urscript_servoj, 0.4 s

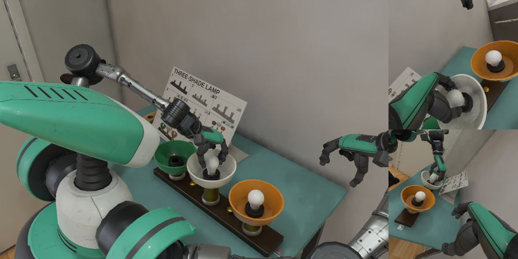R joints 107 57 -72 61 126 -99 -63, 540 -331 273, 2 14 -99, 18 97 14, 70, tips 15 5 124, 23 90 125, 6 89 125, -10 40 66, -21 39 60. L joints 140 32 -109 125 85 -64 77, 418 -9 188, 0 1 -100, -95 32 0, 35, tips 15 -21 124, 24 -71 125, 7 -71 125, -9 -40 58, -21 -40 53. Torso joints 224. Base. Camera -137 -504 823, 57 59 -57, 71 -70 -1
servoj([1.8717, 0.9953, -1.2495, 1.0710, 2.1968, -1.7197, -1.0958]) # right
rq_move(69) # right
set_thumb([0.015, 0.005, 0.124]) # right
set_index([0.023, 0.090, 0.125]) # right
set_middle([0.006, 0.089, 0.125]) # right
set_ring([-0.010, 0.040, 0.066]) # right
set_little([-0.021, 0.039, 0.060]) # right
servoj([2.4352, 0.5669, -1.8938, 2.1730, 1.4768, -1.1093, 1.3361]) # left
rq_move(161) # left
set_thumb([0.015, -0.021, 0.124]) # left
set_index([0.024, -0.071, 0.125]) # left
set_middle([0.007, -0.071, 0.125]) # left
set_ring([-0.009, -0.040, 0.058]) # left
set_little([-0.021, -0.040, 0.053]) # left
set_torso([0.224])
set_base([0.000, 0.000, 0.0000])

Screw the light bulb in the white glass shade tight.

servoj([1.8690, 0.9973, -1.2500, 1.0747, 2.1969, -1.7174, -1.0964]) # right
rq_move(70) # right
servoj([2.1441, 0.7451, -1.7063, 2.0462, 1.8274, -0.9332, 0.1483]) # left
rq_move(201) # left
set_thumb([0.016, -0.044, 0.118]) # left
set_index([0.023, -0.059, 0.122]) # left
set_middle([0.006, -0.060, 0.121]) # left
set_ring([-0.010, -0.042, 0.056]) # left
set_little([-0.021, -0.041, 0.052]) # left
set_torso([0.225])
set_base([0.000, 0.000, 0.0001])
